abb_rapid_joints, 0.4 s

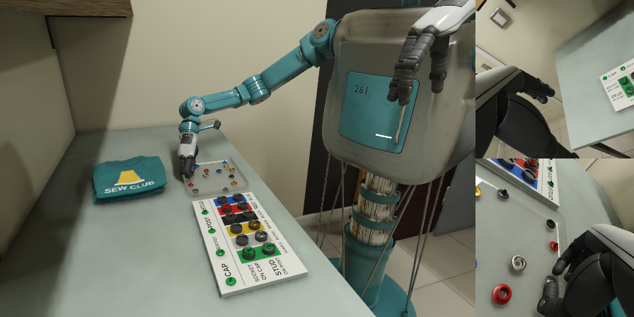R joints 37 45 -30 74 80 -59 -48, 536 -328 4, 3 3 -100, 66 75 4, 4, tips 17 33 107, 18 61 108, 6 43 74. L joints 90 55 -48 136 77 -109 70, 398 222 350, 0 0 -100, -100 0 0, 96, tips 15 12 123, 21 -106 124, 4 -106 125. Torso joints 326. Base. Camera 866 431 429, -51 -76 -41, -83 56 0
T_ROB_R: MoveAbsJ [36.8,44.6,-30.2,74.0,79.6,-58.7,-48.3], vmax, fine, tool0;
T_ROB_R: g_MoveTo 4.2;
T_ROB_R: Set_thumb [17.5,32.9,106.5];
T_ROB_R: Set_index [18.1,60.8,107.8];
T_ROB_R: Set_middle [6.4,43.4,73.8];
T_ROB_L: MoveAbsJ [90.3,55.0,-47.9,135.8,76.6,-109.5,69.7], vmax, fine, tool0;
T_ROB_L: g_MoveTo 96.0;
T_ROB_L: Set_thumb [15.2,12.0,123.1];
T_ROB_L: Set_index [21.2,-105.7,124.2];
T_ROB_L: Set_middle [4.1,-106.2,125.3];
Set_torso [326.2];
Set_base [0.0,0.0,0.0];

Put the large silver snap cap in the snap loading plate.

T_ROB_R: g_MoveTo 0.0;
T_ROB_R: Set_thumb [17.5,37.9,106.5];
T_ROB_R: Set_index [19.1,54.3,107.9];
T_ROB_R: Set_middle [6.3,43.5,73.4];
Set_base [-0.1,0.0,0.0];
